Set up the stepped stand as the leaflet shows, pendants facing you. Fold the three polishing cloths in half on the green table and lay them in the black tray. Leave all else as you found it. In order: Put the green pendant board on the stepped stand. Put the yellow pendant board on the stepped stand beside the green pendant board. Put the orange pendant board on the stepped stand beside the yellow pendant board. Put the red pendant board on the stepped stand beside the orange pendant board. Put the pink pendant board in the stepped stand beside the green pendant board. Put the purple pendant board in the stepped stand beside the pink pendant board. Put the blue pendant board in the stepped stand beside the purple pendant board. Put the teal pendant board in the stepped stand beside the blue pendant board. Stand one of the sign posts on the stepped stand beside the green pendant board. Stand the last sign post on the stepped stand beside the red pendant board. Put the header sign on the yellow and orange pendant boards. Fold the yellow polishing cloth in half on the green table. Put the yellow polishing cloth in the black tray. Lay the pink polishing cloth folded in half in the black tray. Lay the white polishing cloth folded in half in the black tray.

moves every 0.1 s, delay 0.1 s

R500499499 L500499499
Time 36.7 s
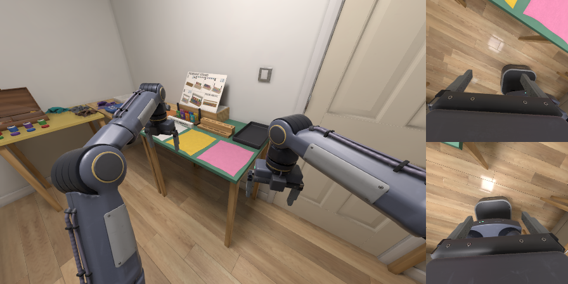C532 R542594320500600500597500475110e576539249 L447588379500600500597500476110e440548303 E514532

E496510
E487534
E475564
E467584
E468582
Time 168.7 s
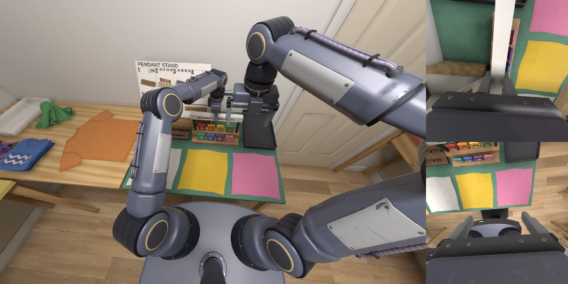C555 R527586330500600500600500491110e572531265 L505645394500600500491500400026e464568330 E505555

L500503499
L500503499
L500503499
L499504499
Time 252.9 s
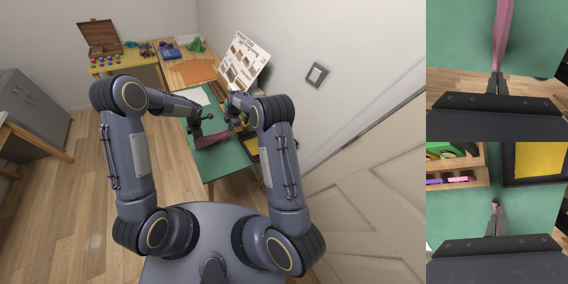C555 R526664387498600504536505407002e538565318 L478664369499600504536504407002e448552318 E505555

R506514486502500501500 L506514485
R506514485502500501500 L505514485502500501500
R505514485502500501500 L505514486
R505514485502500500500 L506514485502500501500
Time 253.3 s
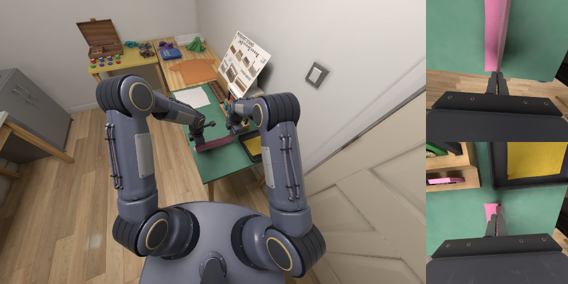C555 R529670382497600507536508407002e539562317 L480670363497600506536507407002e451552318 E505555

R506514486502500500500 L506514485502500501500
R506513486502500501500 L506514485503500501500
R506514486502500501500 L505514486
R505515485502500501500 L505514485502500500500
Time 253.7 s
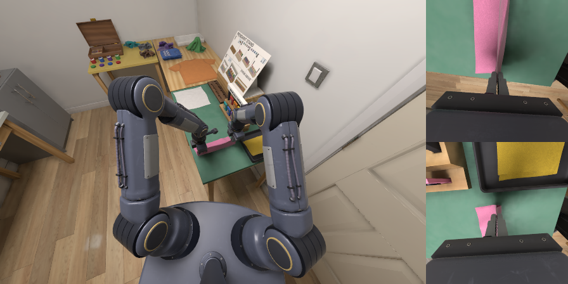C555 R531676377496600509536510407002e541561316 L482676358496600509536510407002e458552318 E505555

R505514485502500501500 L505514486502500501500
R505513486502500501500 L505513485502500501500
R505511487 L505511487
R504509488501500500500 L504509488501500500500
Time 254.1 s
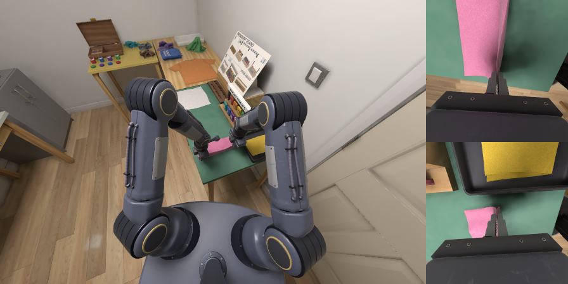C555 R533683370495599512536513408002e542561317 L484683351495599512536513407002e466553318 E505555

R503506490 L503506491
R503504492 L503504491
R502502495
hold
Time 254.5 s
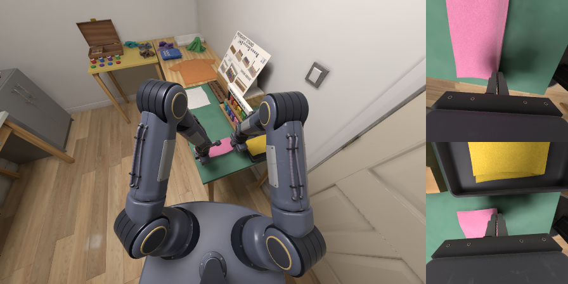C555 R534686366495599513536514408002e543561317 L486686347495599513536514408002e471554318 E505555

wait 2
L500500499
R500498500 L500499499
R499495501 L499496500
R499491502 L499492501
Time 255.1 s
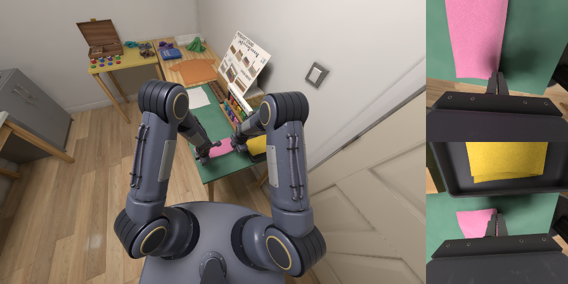C555 R535686366495599513536514408002e543561317 L486686347495599513536514408002e472554317 E505555

R499487502 L498488502
R499484503 L498484504
R498480504 L498481505
R498478505 L498479505
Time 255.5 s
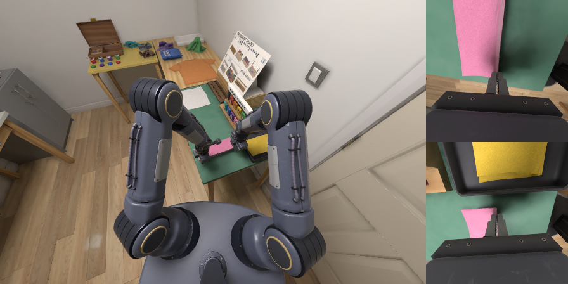C555 R534681367495599513536514408002e543559315 L485681348495599513536514408002e467552316 E505555

R498475505501501500500 L498476505501500501500
R499473505 L499473505502500501500
R499470505502500501500 L499470505502500501500
R499469505502500501500 L499469505502500501500
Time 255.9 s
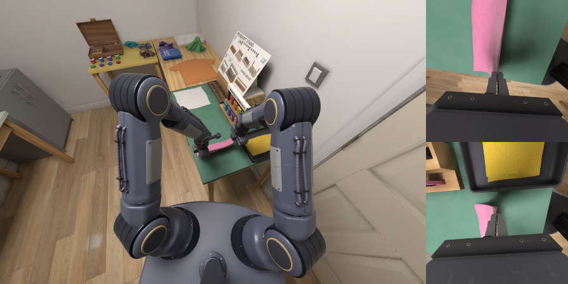C555 R534672370495599514535515408002e543554310 L485672351495599514536515408002e462547311 E505555

R499468505503500501500 L499468505502500501500
R500468505 L500468504503500501500
R502468505502500501500 L502469505503500501500
R507471507503500501500 L507472507503500501500
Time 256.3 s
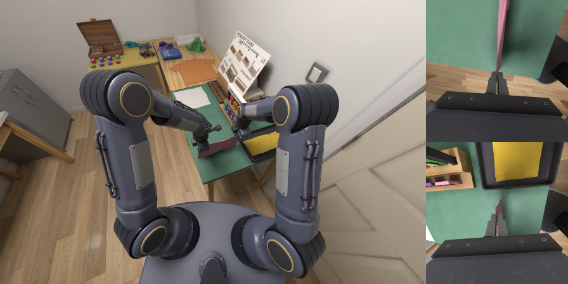C555 R533659372493598517535518408002e545548304 L484659353493598517535518408002e456541304 E505555

R516477509504500500500 L515477510502500501500
R524484512504500499500 L524483512503500501500
R531492513503501499500 L531492512503500502500
R534497513503501499500 L535497513
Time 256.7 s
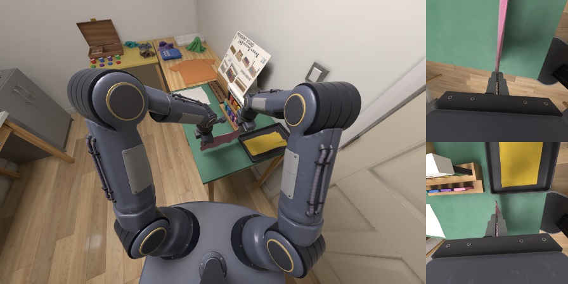C555 R539649376493597521535522409002e549545301 L490649357492598520535522409002e457539301 E505555

R537499513504501498500 L537500513502500501500
R536500513504501498500 L535500513503500500500
R535500513504501498500 L535500513503500500500
R535500513503500499500 L535500513503500501500
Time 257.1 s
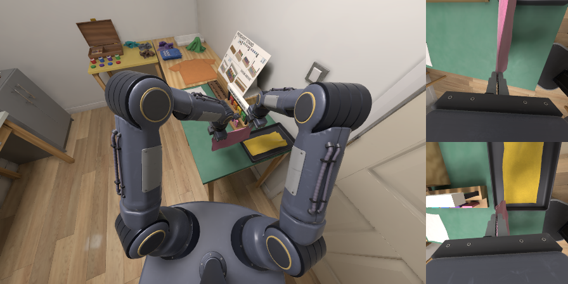C555 R554648382496597526534526410002e556546302 L505649363491597523535525410002e467543305 E505555

R535499513503500499500 L536500513503500501500
R535500513504501499500 L535500513503500501500
R533500514504501498500 L533500514503500501500
R532501514503501498500 L532501514
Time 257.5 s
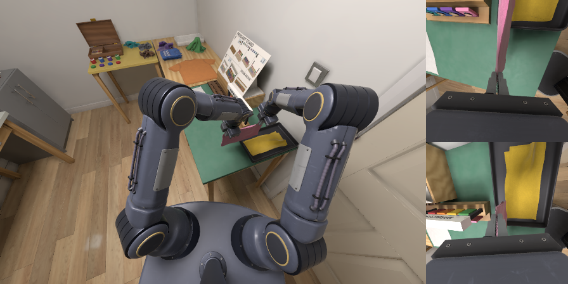C555 R568649388497595530534529411002e562549305 L519649369489596527535529411002e478549308 E505555

R530501513502500499500 L530501514502500500500
R528501513502500499500 L528502513502500500500
R527501513502501499500 L527502513
R527502514502501499500 L526502514502500500500
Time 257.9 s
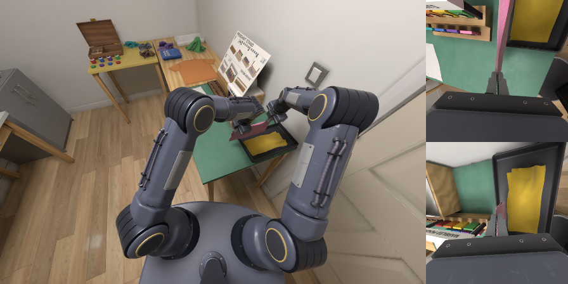C555 R580649393499595533534531411002e568553308 L531649374488595529534531411002e488557311 E505555

R526502514502500499500 L525502514
R524502513502500499500 L524502513
R520502511 L521502511501500500500
R518501509 L518501510
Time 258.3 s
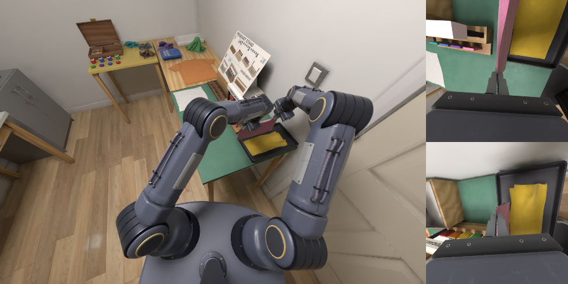C555 R591651399500594535534533412002e573559312 L542651380488595530534532412002e496567314 E505555

R514500508502500500500 L514501508501501501500
R511500506 L511501506
R508500504 L508501504501500500500
R505499502 L504499503
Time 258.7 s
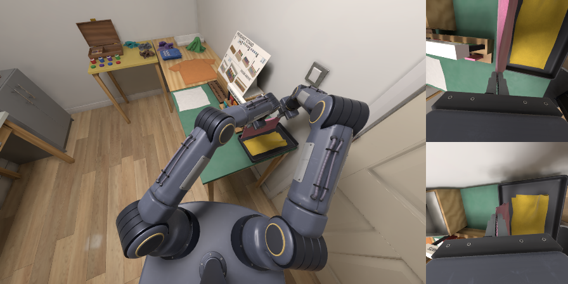C555 R599652403500593537534534412002e577563314 L551652385487594531533533412002e501575316 E505555

R501499501 L501499501
L499499499501500500500
R499499499
hold
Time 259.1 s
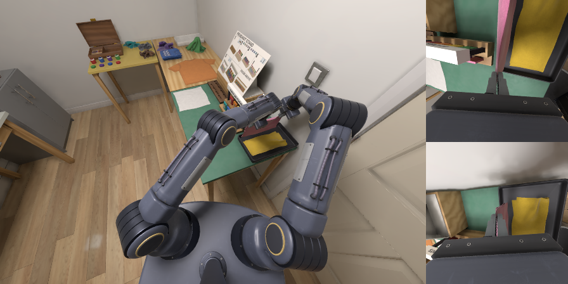C555 R601652404500593537534535412002e577565314 L552652385487594532534534412002e502577316 E505555

hold
hold
R498498499 L498499500
hold
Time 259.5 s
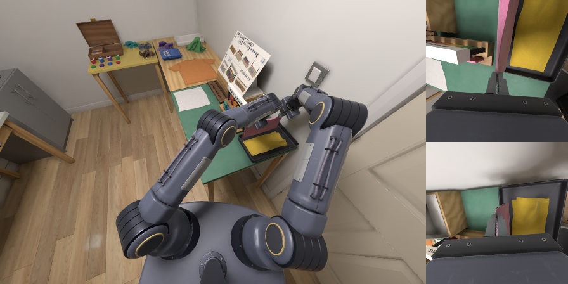C555 R601652404500593537534535412002e578565314 L552652385487594532534534412002e502577316 E505555

L498499499
hold
hold
hold
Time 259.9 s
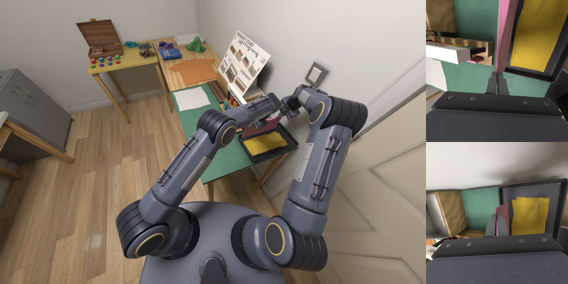C555 R601652404500593537534535412002e577565314 L552652386487594532534534412002e502577316 E505555

hold
hold
hold
hold
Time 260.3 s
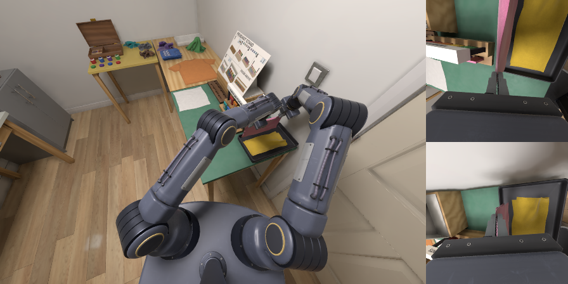C555 R601652404500593537534535412002e577565314 L552652386487594532534534412002e502577316 E505555

hold
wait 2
R500502500 L499502500
R501506501 L501506500
R502511502500500499500 L502511501
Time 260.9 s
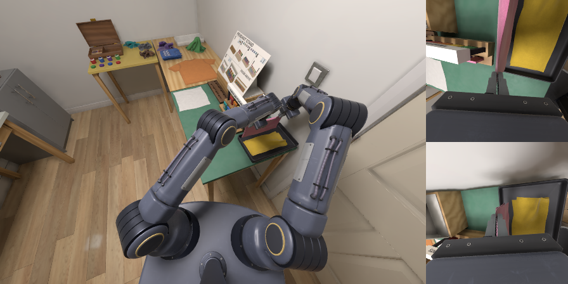C555 R601652404500593537534535412002e577565315 L552652386487594532534534412002e502577316 E505555

R503513501 L503513501
R504515498 L503514498
R503515494 L503515494
R503514489 L504514489
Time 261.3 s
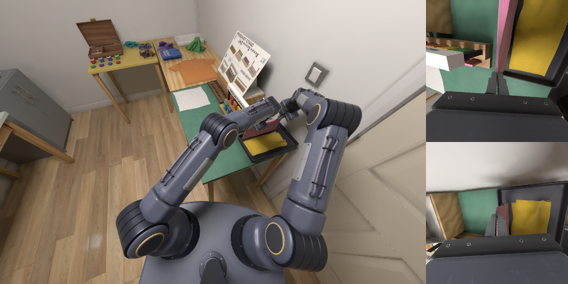C555 R602658405501593537534534412002e578568316 L554658386487594532534534412002e504581317 E505555

R504513486 L504514486
R505513485 L504513485
R505514484 L504513484
R505513485 L505513484
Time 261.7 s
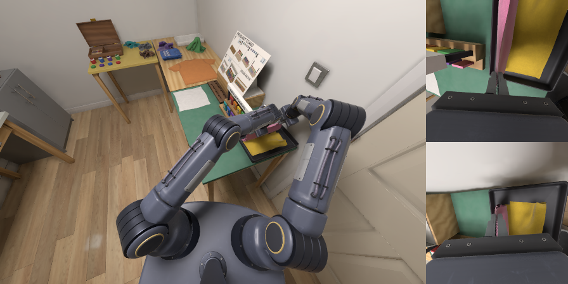C555 R604664400501593537534534412002e581568315 L556664381487594532534534412002e506582315 E505555

R505512485 L505513484
R505512484 L504513484
R504512484 L504512485
R504513484 L504513485
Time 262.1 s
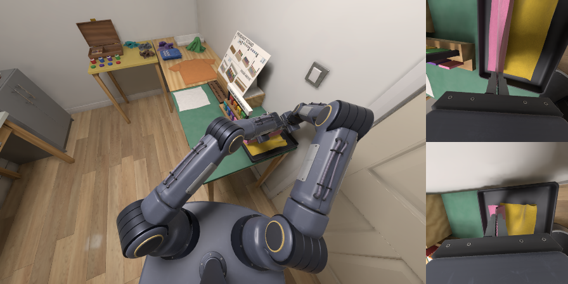C555 R607670394501593537534534412002e584568314 L558670375487594532534534412002e508582313 E505555

R505513485 L504513485
R505513485 L505513484
R505513485 L505513484
R504512485 L504513484
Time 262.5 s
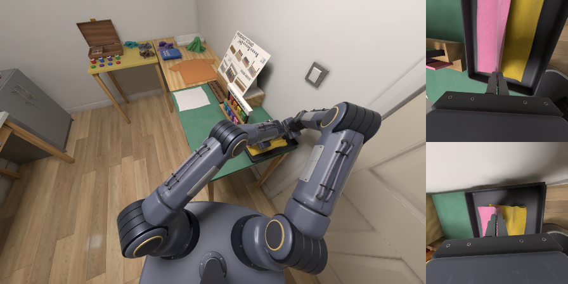C555 R609676388501593537534534412002e587568312 L560676369487594532534534412002e511583311 E505555

R505511486 L504512486
R504510488 L503510488
R503509489 L502509490
R501507492 L501507492
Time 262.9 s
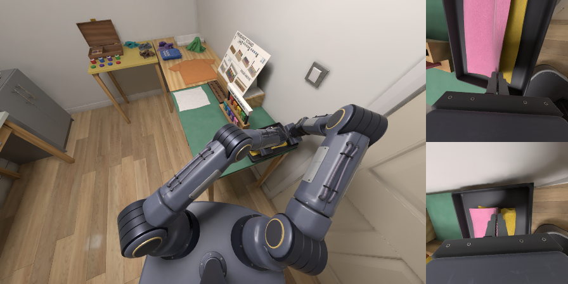C555 R611681383501593537534534412002e591569311 L562681364487594532534534412002e513584308 E505555

R501504495 L501505494
R500502497
hold
hold
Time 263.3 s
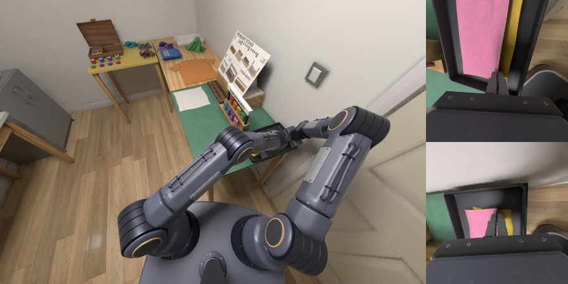C555 R612684380501593537534534412002e592570310 L563684361487594532534534412002e515585307 E505555

hold
R499499499500500500514 L499500499500500500514
hold
hold
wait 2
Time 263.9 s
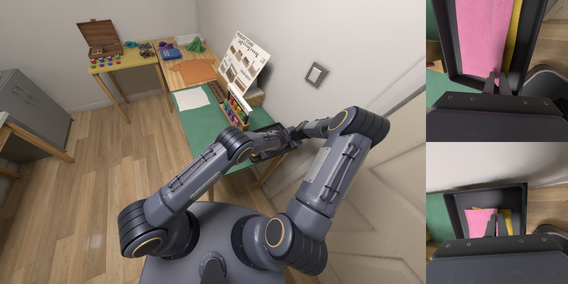C555 R612684380501593536534534412011e592570310 L563684361487594532534534412016e515586308 E505555

hold
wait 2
R499494499 L499494499
R499488498 L500488498
R499481496 L500481497500500499500
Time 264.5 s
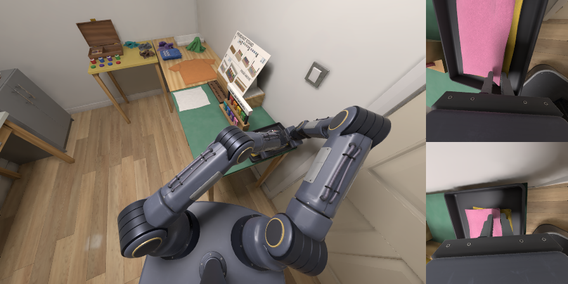C555 R612683380501593537534534412016e592569310 L563682361487594532534534412016e514585307 E505555

R497477495 L499477495
R490476496498499500500 L493476494499498499500
R481478496496496500505 L485478492498497498505
R470482497494493500500 L474482491496494497500
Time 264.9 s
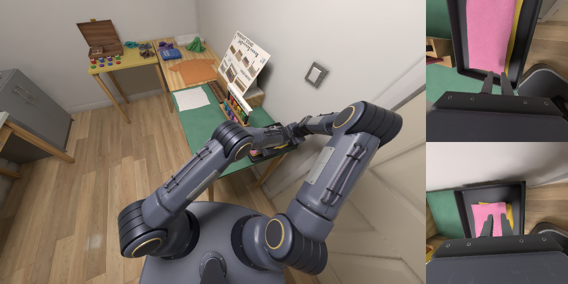C555 R609674379500594535535533412016e589563307 L562674360488594531536533413016e512578306 E505555

R461483497493491499509 L466484489494492496509
R453484498492490499500 L461485487494491495500
R450484497491489499510 L459485486494490495505
R449485498490489500500 L457486486493490495500
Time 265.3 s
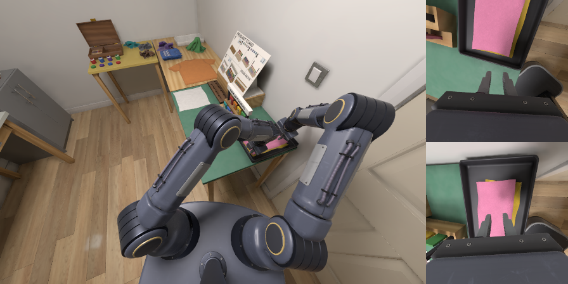C555 R593667378497597525547523415029e580557307 L548667355491597523547524415029e502565307 E505555

R449487499491489499503 L457488487493490495500
R449490502493489499500 L459491489494490496500
R447492503495489499500 L461493489495489497505
R447495505496489499500 L463495490496489498500
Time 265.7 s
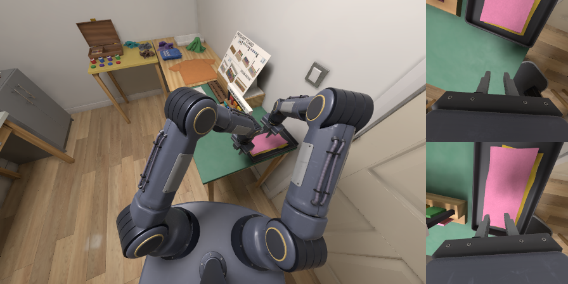C555 R575663378496599514558514420032e569555310 L533663351495599514559514420029e488554308 E505555

R449498506497489498505 L464497492497489498500
R448500508497489498500 L463500493498489498500
R450501508498489498500 L464501493498489499504
R449502508498489499500 L464501492497489499500
